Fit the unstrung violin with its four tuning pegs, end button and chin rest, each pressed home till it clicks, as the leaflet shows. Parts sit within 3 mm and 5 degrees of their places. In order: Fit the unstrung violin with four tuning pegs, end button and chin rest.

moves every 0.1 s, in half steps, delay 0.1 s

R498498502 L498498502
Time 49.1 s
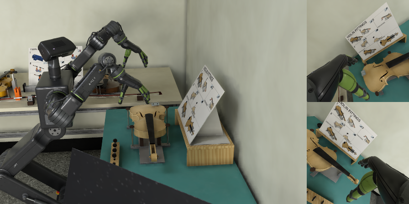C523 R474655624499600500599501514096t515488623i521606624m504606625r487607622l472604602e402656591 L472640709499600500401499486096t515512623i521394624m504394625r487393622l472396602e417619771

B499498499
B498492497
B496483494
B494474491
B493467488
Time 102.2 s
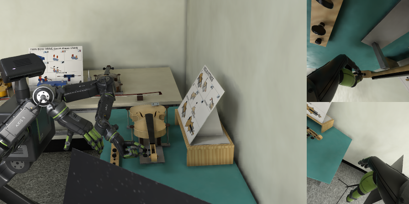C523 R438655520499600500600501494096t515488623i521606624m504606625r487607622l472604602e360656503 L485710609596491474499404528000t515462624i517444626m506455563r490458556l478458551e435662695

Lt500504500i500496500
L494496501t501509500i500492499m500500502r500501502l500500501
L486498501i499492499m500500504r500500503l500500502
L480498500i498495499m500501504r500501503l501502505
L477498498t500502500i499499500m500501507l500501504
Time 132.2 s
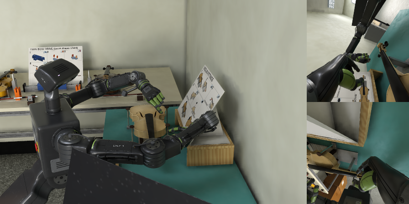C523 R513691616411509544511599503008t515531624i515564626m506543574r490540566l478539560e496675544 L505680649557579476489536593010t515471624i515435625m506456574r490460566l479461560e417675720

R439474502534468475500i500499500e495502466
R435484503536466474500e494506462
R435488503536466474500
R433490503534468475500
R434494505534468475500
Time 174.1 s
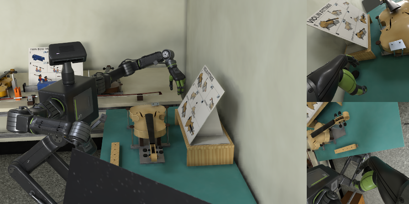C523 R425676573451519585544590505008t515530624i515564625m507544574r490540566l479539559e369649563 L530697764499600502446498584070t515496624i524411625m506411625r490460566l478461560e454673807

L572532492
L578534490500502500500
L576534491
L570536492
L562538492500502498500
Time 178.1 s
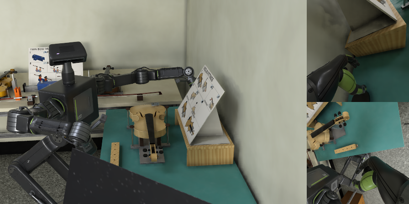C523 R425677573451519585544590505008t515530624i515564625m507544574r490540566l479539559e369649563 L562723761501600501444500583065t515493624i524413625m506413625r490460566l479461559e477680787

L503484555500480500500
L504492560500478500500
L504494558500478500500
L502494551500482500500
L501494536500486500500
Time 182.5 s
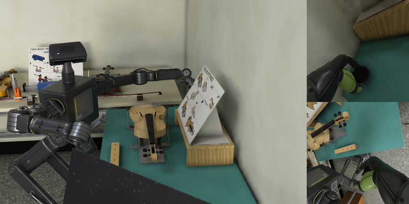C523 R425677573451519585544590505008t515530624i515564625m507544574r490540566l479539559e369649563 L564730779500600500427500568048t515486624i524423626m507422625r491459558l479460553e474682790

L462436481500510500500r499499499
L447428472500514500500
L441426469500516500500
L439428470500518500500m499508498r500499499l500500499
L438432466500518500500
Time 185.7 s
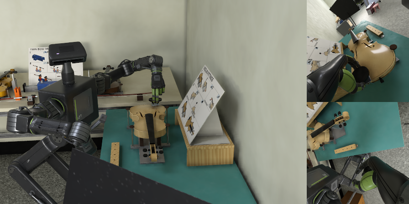C523 R425677573451519585544590505008t515530624i515564625m507544574r490540566l479539559e369649563 L498697733498600499493501600046t515485624i524423625m507423625r490457556l478458551e452674808

L498506500
L498508500
hold
L500510502
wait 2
L500500500
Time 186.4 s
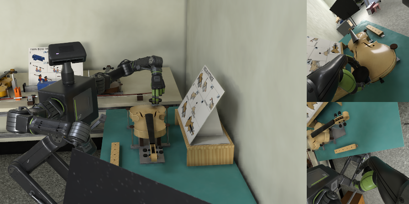C523 R425677573451519585544590505008t515530624i515564625m507544574r490540566l479539559e369649563 L498698732499600499493501600046t514485624i524424625m507423625r490457556l478459551e451674808

Lt505463489
hold
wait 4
L498500502
hold
L498498502
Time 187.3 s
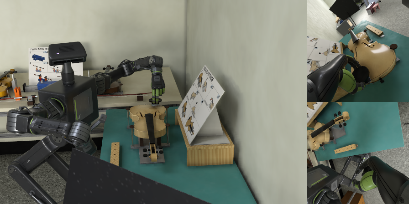C523 R425677573451519585544590505008t515530624i515564625m507544574r490540566l479539559e369649563 L498698732499600499493501600046t516485624i524424625m507423625r490457556l478459551e452674808

hold
L500500502
L500502502
L500504502
L500504502
L498504500
L498502500
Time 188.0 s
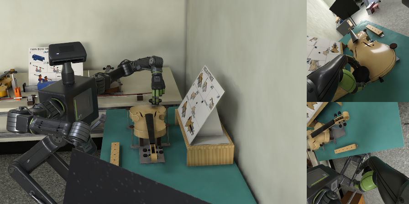C523 R425677573451519585544590505008t515530624i515564625m507544574r490540566l479539559e369649563 L498699733498600499493501600046t516485624i524423625m507423625r490457556l478459551e451674808

hold
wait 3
L498500500
L500502500500498498500
L500506500
L498508500
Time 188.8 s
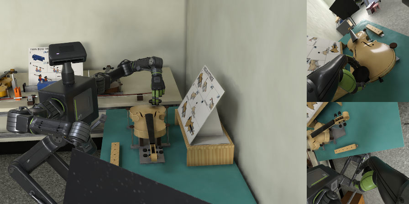C523 R425677573451519585544590505008t515530624i515564625m507544574r490540566l479539559e369649563 L498699733499600499493501600046t516485624i524423625m507423625r490457556l478459551e451674809

L498512500
L500516500
L500518500
L500522500
L500524500
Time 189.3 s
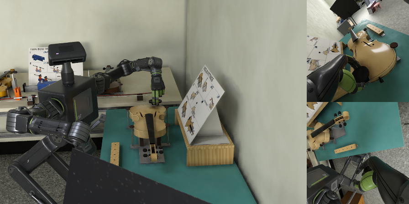C523 R425677573451519585544589505008t515530624i515564625m507544574r490540566l479539559e369649563 L498700733500600499492501600046t516485624i524424625m507424625r490457556l478459551e450674809

L500524500
hold
hold
L500512502t502471494i498514498m499513497
L501502504t500490499i499505499m500505499
L501500504t500501500i500499500m500499500
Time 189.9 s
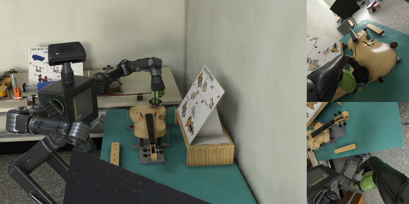C523 R425677573451519585544589505008t515530624i515564625m507544574r490540566l479539559e369649563 L498700732500600499492501600047t516486624i524424625m507424624r490457556l478459551e450674809

Lt500503500i500497500m500497500
Lt500505500i500495500m500496500
Lt499509500i500490500m500490500r500502503l500500503
Lt499506500m500490500r500501503l500501503
Lt499502500i500496500m500495500r500502506l501502506
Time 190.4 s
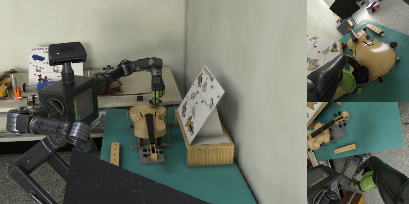C523 R425677573451519585544590505008t515530624i515564625m507544574r490540566l479539559e369649563 L498700733499600499492501600058t516491624i524418625m507418625r490457557l478459551e450674809

Lr500501503l500501503
Lt500498500m500502500
Lt500505500i500494500m500495500r500500502l500500502
L500486500t500517499i500482499m500482500
L500472502t500518499i500482499m500481501
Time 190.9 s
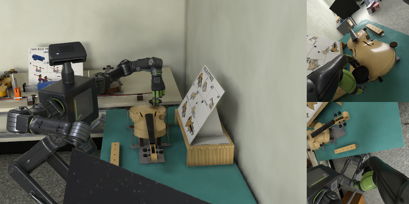C523 R425677573451519585544590505008t515530624i515564625m507544574r490540566l479539559e369649563 L498700733499600499492501600067t515494624i524412625m507412625r490459562l478460556e450674809

L497456505m500487500r500500502l500500502
L495444513
L488440533r500500502l501500501
L480442553r500501501l501501501
L476446564r500501501
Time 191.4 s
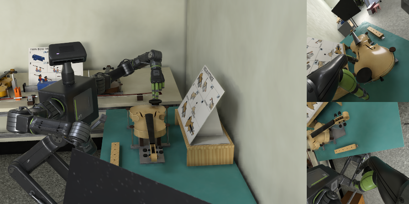C523 R425677573451519585544590505008t515530624i515564625m507544574r490540566l479539559e369649563 L497687738499600499492501600096t515512623i524394624m507394625r490459565l479460559e450673809

L477450566
L481458555
L486468542
L492482522
hold
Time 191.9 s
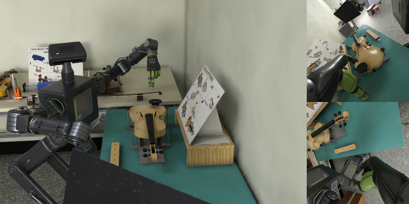C523 R425677573451519585544590505008t515530624i515564625m507544574r490540566l479539559e369649563 L492676752500600498492501600096t515512623i524394624m507394625r490460566l479461560e445672811

hold
hold
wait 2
L502500500
hold
hold
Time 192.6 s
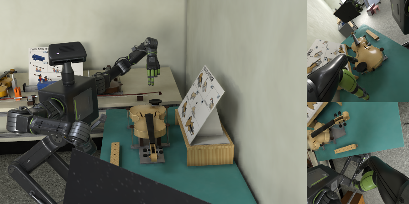C523 R425677573451519585544590505008t515530624i515564625m507544574r490540566l479539559e369649563 L492676753499600499492501600096t515512623i524394624m507394625r490460566l479461560e445672811

hold
hold
hold
hold
hold
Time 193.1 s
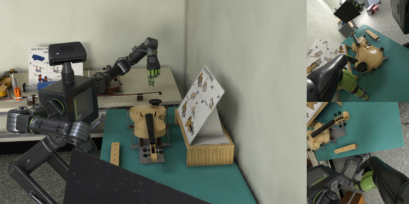C523 R425677573451519585544590505008t515530624i515564625m507544574r490540566l479539559e369649563 L492676753499600499492501600096t515512623i524394624m507394625r490460566l479461560e445672811

hold
hold
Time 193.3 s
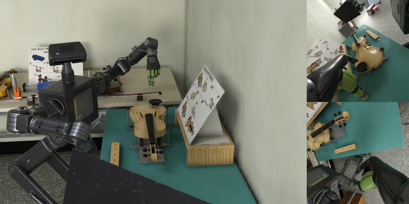C523 R425677573451519585544590505008t515530624i515564625m507544574r490540566l479539559e369649563 L492676753499600499492501600096t515512623i524394624m507394625r490460566l479461560e445672811

hold
hold
hold
hold
hold
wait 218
done
